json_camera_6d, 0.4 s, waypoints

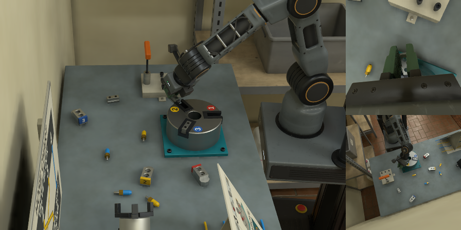R -4 -77 1790, -35 36 86, 82 -33 48, 14. Base. Camera 1162, 5 -78 -63
{"arm": {"position": [-0.004, -0.077, 1.790], "rotation": [-0.458, -0.870, 0.180, 0.815, -0.331, 0.475], "gripper": 0.014}, "base": [0.000, 0.000, 0.000]}

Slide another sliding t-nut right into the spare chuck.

{"arm": {"position": [0.001, -0.073, 1.786], "rotation": [-0.459, -0.870, 0.181, 0.815, -0.332, 0.475], "gripper": 0.000}, "base": [0.000, 0.000, 0.000]}
